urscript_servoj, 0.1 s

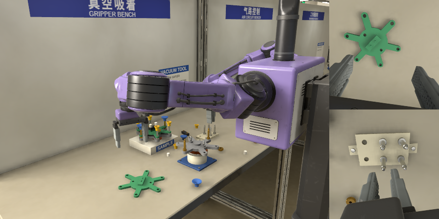R joints 115 51 45 104 -59 -73 60, 490 -266 104, -1 0 -100, 10 -100 0, 23. L joints 128 72 49 114 -52 -97 44, 450 336 197, 0 0 -100, 40 92 0, 94. Torso joints 835. Base. Camera -254 926 585, 64 -71 -29, -75 -67 -3
servoj([2.0038, 0.8827, 0.7793, 1.8232, -1.0331, -1.2752, 1.0415]) # right
rq_move(194) # right
servoj([2.2334, 1.2598, 0.8480, 1.9974, -0.9140, -1.7007, 0.7640]) # left
rq_move(0) # left
set_torso([0.835])
set_base([0.000, 0.000, 0.0000])

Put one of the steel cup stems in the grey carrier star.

servoj([1.9718, 0.8747, 0.7759, 1.8148, -1.0714, -1.2383, 1.0351]) # right
servoj([2.2325, 1.2600, 0.8475, 1.9982, -0.9156, -1.6995, 0.7641]) # left
set_base([0.000, 0.000, 0.0004])
